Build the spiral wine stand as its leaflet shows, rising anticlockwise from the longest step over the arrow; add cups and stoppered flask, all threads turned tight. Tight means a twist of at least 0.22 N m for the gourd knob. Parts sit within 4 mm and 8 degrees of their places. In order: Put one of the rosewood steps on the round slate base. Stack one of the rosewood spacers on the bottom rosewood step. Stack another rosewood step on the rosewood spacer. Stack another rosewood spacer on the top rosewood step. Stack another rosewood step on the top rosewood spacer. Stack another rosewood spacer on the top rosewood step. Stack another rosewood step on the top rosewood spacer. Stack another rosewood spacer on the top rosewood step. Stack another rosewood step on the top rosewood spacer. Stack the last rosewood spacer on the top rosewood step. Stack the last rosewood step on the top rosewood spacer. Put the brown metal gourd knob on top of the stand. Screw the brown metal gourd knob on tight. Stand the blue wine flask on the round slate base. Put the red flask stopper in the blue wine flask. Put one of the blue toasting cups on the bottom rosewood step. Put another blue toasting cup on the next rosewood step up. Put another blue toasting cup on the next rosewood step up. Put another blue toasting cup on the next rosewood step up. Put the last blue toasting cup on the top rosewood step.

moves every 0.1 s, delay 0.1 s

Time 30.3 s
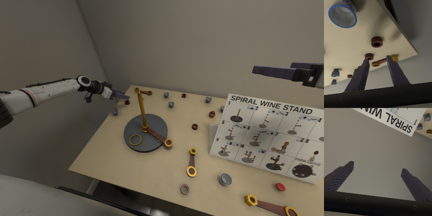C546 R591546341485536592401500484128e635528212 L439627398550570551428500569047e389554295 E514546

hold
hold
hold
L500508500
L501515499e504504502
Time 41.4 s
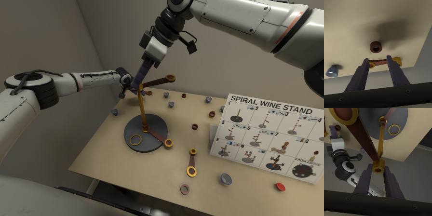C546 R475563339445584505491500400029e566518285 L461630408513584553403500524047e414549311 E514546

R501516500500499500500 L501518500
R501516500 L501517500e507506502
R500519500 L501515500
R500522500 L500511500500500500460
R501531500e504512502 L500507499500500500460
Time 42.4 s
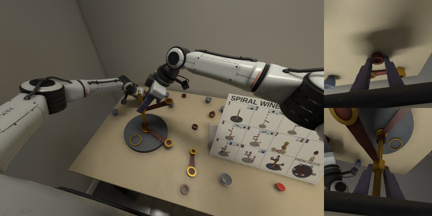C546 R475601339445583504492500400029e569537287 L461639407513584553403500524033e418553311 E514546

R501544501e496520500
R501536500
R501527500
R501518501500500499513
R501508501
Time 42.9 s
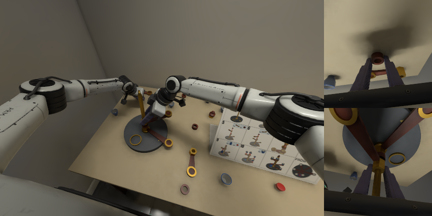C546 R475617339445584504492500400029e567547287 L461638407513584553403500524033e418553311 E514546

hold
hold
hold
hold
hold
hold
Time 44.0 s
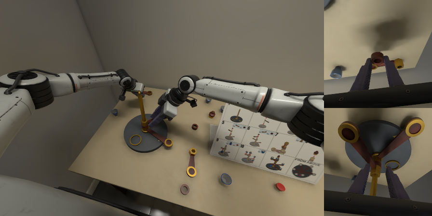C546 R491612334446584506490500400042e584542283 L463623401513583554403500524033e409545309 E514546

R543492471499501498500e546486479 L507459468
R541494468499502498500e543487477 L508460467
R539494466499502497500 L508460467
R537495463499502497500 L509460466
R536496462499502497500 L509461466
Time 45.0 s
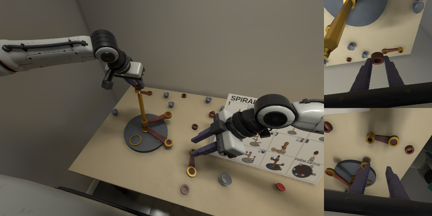C546 R535606294456589510480501402042e625531249 L472577362513583554403500524033e393525299 E514546

R522499476498501498500 L509462465e501480496
R512500487 L509464466
R504500496499500499500 L509468466
L507478471
L506488477
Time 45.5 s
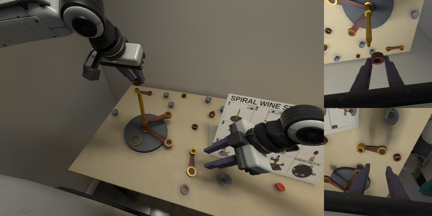C546 R540606289457590509479500402042e629531241 L476561345513583554403500524033e394516298 E514546

L505501483
L504509489
L501509495
hold
hold
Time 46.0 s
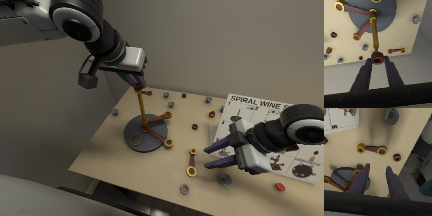C546 R540606289458590509479500402042e629531241 L478563341513584553403500524033e395516298 E514546

hold
L501508499
L500516499
L500520500
L500521500e499506501
L500526500e499507501
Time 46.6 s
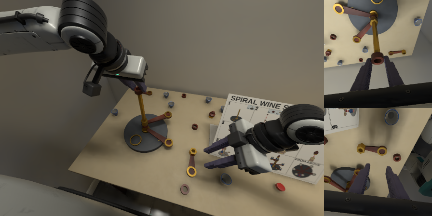C546 R540606289458590509479500402042e629531241 L478570341513584553403500524033e394519299 E514546

L500532500
L500541500
L500547500
L500549500
L500548499e502519504
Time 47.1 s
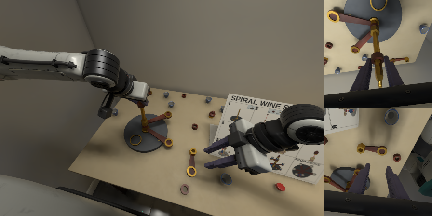C546 R540606289458590509479500402042e629531241 L478594341513584553403500524033e395529301 E514546

Re500497500 L500543499e503516504
L500535500
L500526500
L500518499500500500514
hold
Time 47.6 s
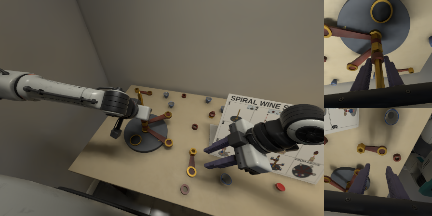C546 R540606289458590509479500402042e629530241 L478611341513584553403500524033e396537303 E514546

hold
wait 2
L500500500
hold
hold
L498487492
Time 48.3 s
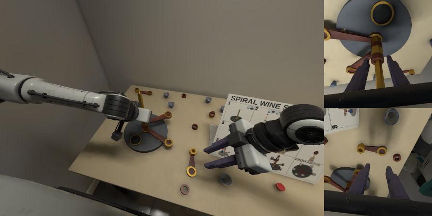C546 R540606289458590509479500402042e629530241 L478612341513583554403500523047e396537303 E514546

L496472484
L494460481e490480492
L493454483499500500500e490476490
L494450486e489475489
L493449489498500500500
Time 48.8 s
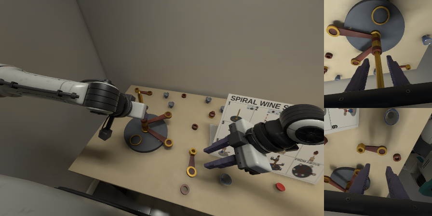C546 R540606289457590509479500402042e629530241 L475593332513584553403500524047e391527298 E514546

L493448493
L494448496499500501500
L494448498498499501500
L492448499
L488449499498500501500e496481489
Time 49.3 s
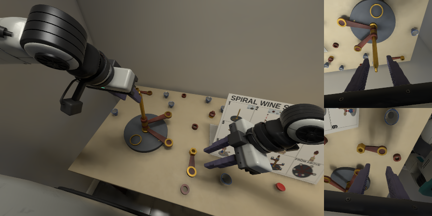C546 R540606289457590509479500402042e629530241 L471564329512585551403500523047e388517292 E514546

L482453499498500501500
L474465499498500500500
L467480499498500501500
L459495500498500501500
L454509500
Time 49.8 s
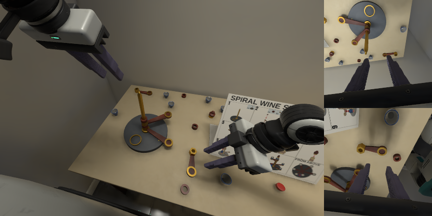C546 R540606289457590509479500402042e629530241 L458546328512587548403500524047e379517282 E514546

L453520499498499501500
L455526498
L456530499499500501500
L456530499498500501500
L456530499
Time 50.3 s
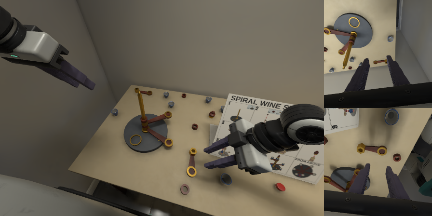C546 R540606289457590509479500402042e629530241 L430560327511589545403500524047e366535261 E514546

L457531499
L457530498499500501500e495524460
L458529498498500501500e498522466
L465524499
L473519499499499501500
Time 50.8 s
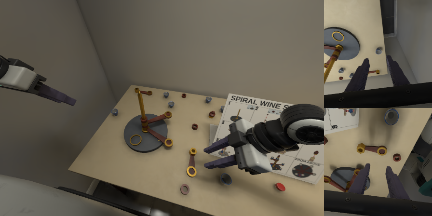C546 R540606289457590509479500402042e629530241 L409575326511590543403501524047e364546239 E514546

L485510500
hold
L500500500
hold
B499500500
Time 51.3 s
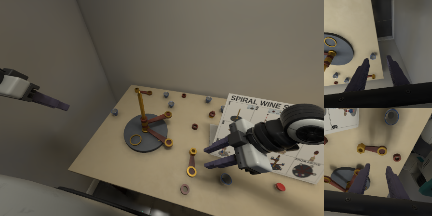C546 R540606289458590509479500402042e629530241 L403578326510590542403500523047e364547237 E514546

L500500500 B491500500
B481500500
B475500500
B482500500
B493500502
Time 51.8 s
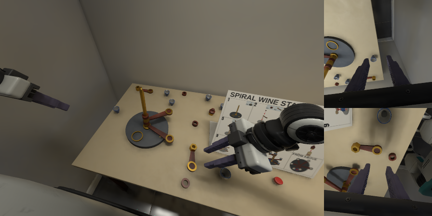C546 R540606290458590509479500402042e629530241 L403578326510590542403500523047e364547237 E514546

B501500506
B502500513
B501500520
B500500526
L499500500 B500500532
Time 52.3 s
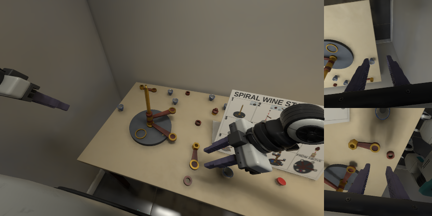C546 R540606290458590509479500402042e628530243 L403578326510590542403500523047e364547235 E514546

R500500501 B500500539
L499500499 B500500545
R499500500 B499500550
B499500555
B500500560
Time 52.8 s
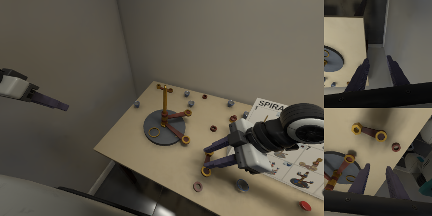C546 R539606290458590509479500402042e628530245 L403578326510590542403500523047e363547233 E514546

B501500565
B500500569
B500500572
L499500499 B500500575
B500500578
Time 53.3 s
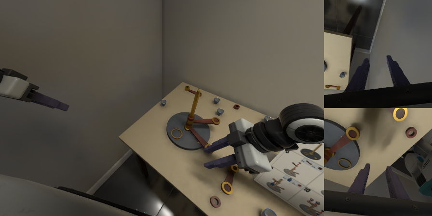C546 R539606290458590509479500402042e629530242 L403578326510590542403500523047e364547236 E514546

B500500580
B500500581
B500500582
B500500583
B500500583
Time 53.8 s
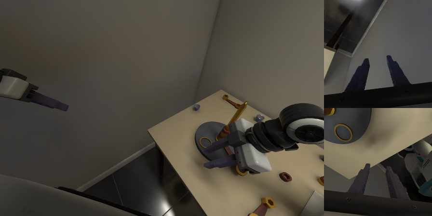C546 R539606290458590509480500402042e629530242 L403578326510590542403500523047e364547236 E514546

B500500582
B500500580
B500500578
B500500576
B500500573
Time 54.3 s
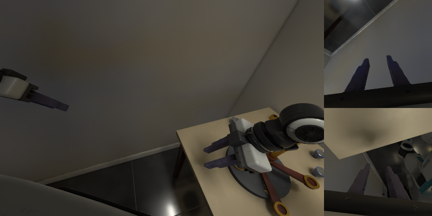C546 R539606290458590509480500402042e628530246 L403578326510590542403500523047e363547232 E514546

B500500570
B500500566
B500500562
B500500557
L501500500 B500500552
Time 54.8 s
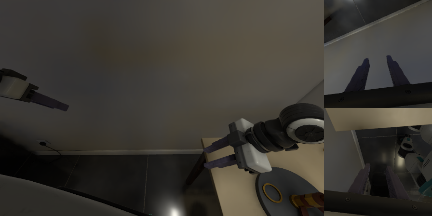C546 R539606290458590509479500402042e628530244 L403578326510590542403500523047e363547233 E514546

B500500547
B500500541
B500500534
L500500501 B500500528
B500500522
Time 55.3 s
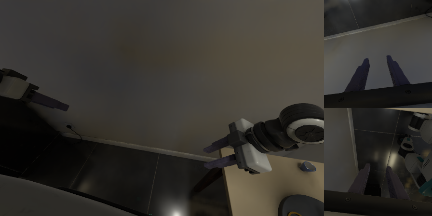C546 R539606290458590509479500402042e628530243 L403578326510590542403500523047e364547235 E514546

B500500516
R501500500 L501500500 B500500509
B499500503
B493500500
B484500499
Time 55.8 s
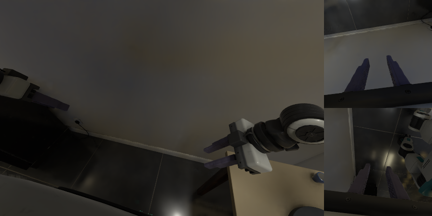C546 R540606289458590509479500402042e629530241 L403579326510590542403500523047e364547236 E514546

B474500500
B465500500
B457500500
B450500500
B444500500
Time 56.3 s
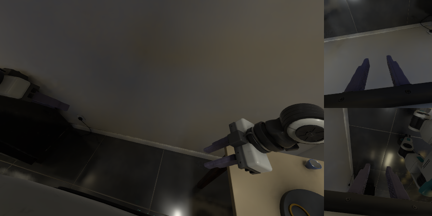C546 R540606289457590509479500402042e628530238 L403579326510590542403500523047e363547233 E514546

B439500500
B436500500
B434500500
B433500500
B433500500
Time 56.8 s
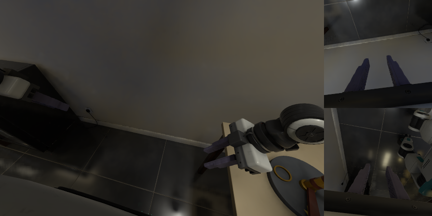C546 R540606290458590509479500402042e628530238 L403578326510590542403500523047e363547233 E514546

B435500500
B438500500
B443500500
B448500500
B455500500
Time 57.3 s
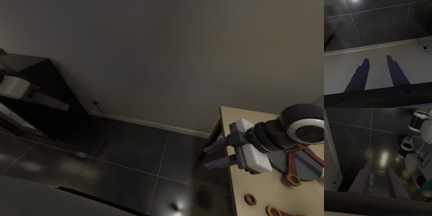C546 R540606290458590509479500402042e629530242 L403578326510590543403500523047e364547237 E514546

B463500500
B472500500
B481500500
B490500500
B497500498
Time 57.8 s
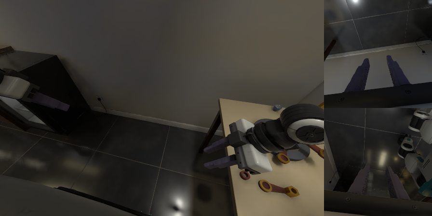C546 R540606290458590509479500402042e629530242 L403578326510590543403500523047e364547237 E514546

B500500490
B500500478
L501500500 B500500466
R501500499 B500500455
L501500501 B500500446
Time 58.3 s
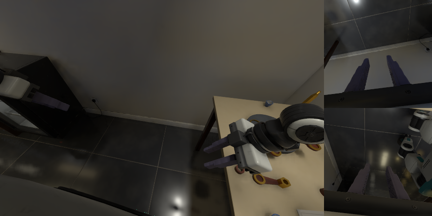C546 R540606290458590509479500402042e629530239 L403579326510590542403500523047e364547240 E514546

L501500501 B499500439
B499500433
B500500428
B500500425
R500500500 L501500501 B500500423
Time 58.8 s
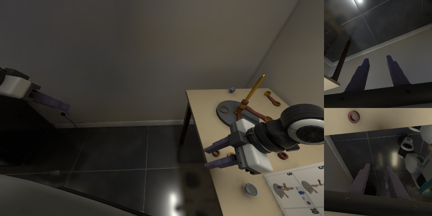C546 R540606289458590509479500402042e629530241 L404579327510590542403500523047e364547237 E514546

B500500424
B500500427
B500500432
B500500438
L499500499 B500500446
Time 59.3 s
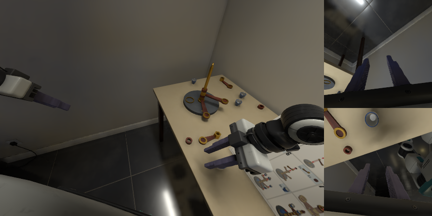C546 R540606289457590509479500402042e630530238 L404579327510590542403500523047e364547240 E514546

B500500455
B500500465
B500500475
L499500500 B500500487
R499500501 L499500499
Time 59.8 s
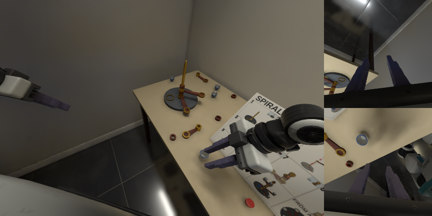C546 R540606289457590509479500402042e629530241 L404579326510590542403500523047e364547237 E514546

hold
hold
hold
R513490502500503500500
R526478504500507501500
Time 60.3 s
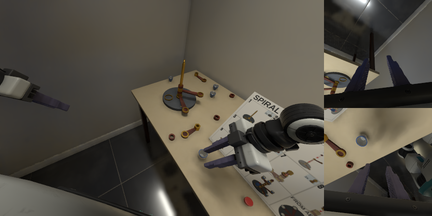C546 R540605290458590509479500402042e630530239 L403579326510590542403500523047e364547237 E514546

R535470504500510501500
R539467505500511501500
R541466506500511501500
R542466506500511501500
R542465506500511501500
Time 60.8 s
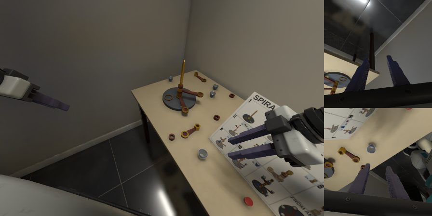C546 R561588293458589518460500408042e635529219 L403579326510590542403500523047e364547237 E514546

R542465506500511500500
R542466507500511500500
R542466507500511501500
R543467506501511501500
R545470506501512500500
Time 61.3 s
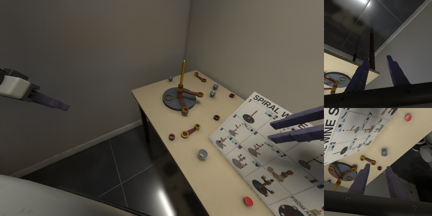C546 R584569296461588527442499419042e635530209 L403579326510590542403500523047e364547237 E514546

R548477507500513500500
R552485508501514500500e499498492
R554496508501515500500
R554506507501515501500
R551518507501515501500
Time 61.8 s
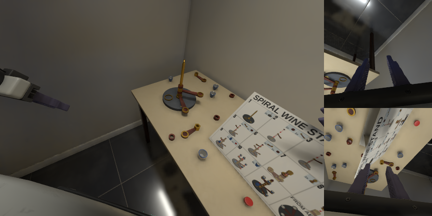C546 R615561301469587539421499439042e635531205 L403579326510590542403500523047e364547237 E514546

R548526507501514500500
R544533506501513499500
R541537505501512499500
R539539505501512500500
R539539505502512500500
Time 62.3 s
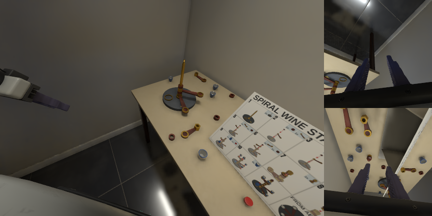C546 R637577304478586546409499458042e635534201 L403579326510590542403500523047e364547237 E514546

R539539505502511499500
R539539505501511499500
R538539505501511500500
R538539506501512500500
R538540505501512499500
